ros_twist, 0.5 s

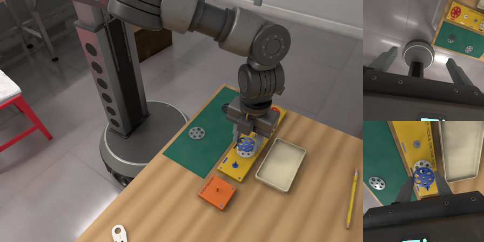R 638 -278 57, 0 1 -100, 100 -7 0, 47. L 526 34 301, 0 0 -100, 0 -100 0, 110. Camera 750 -732 628, -38 56 -74, 85 53 -4

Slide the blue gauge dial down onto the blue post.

right_twist: {linear: {x: -0.006, y: -0.091, z: -0.020}, angular: {x: 0.00, y: 0.00, z: 0.00}}
right_gripper: {position: 0.038}
left_twist: {linear: {x: 0.000, y: 0.000, z: 0.000}, angular: {x: 0.00, y: 0.00, z: 0.00}}
left_gripper: {position: 0.110}
